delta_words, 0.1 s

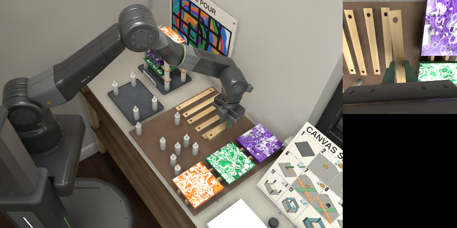R 209 1031 784, 1 100 0, 65 0 -76, 21. Base. Camera 1919, 0 78 63, 100 0 0

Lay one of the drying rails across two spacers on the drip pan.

R left 40 up 12 near 4 ccw 9 close 21 B500500500
